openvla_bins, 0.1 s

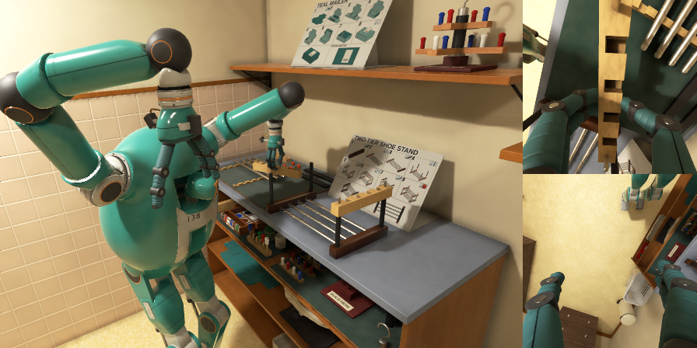R -140 20 619, 4 93 35, 49 -33 81, 126, tips 0 -75 146, 12 74 147, -12 74 147. L 69 -39 1519, 4 93 36, 57 -32 76, 26, tips 0 22 144, 12 -21 146, -12 -21 146. Base. Camera 1485, -4 -93 -36

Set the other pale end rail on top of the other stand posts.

128 128 128 128 128 128 255 128 128 128 128 128 128 128 128 128 130 127 125 129 141 133 22 128 128 128 128 128 128 128 128 128 128 128 128
